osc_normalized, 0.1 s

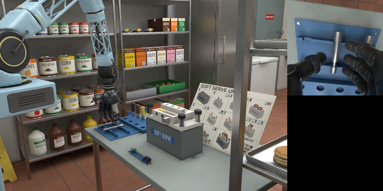R 622 185 70, 0 0 -100, 13 99 0, 34, tips 0 -30 176, 30 28 178, 0 28 178, -30 27 178. Base. Camera -203 -892 527, 69 68 -23, 70 -72 -3

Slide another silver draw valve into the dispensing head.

[-0.001, 0.001, -0.064, 0.000, 0.001, 0.006, 0.55, 0.000, 0.007, 0.000, 0.000, 0.000, 0.000, 0.000, 0.000, 0.000, 0.000, -0.008, 0.004, 0.000, 0.000, 0.000]
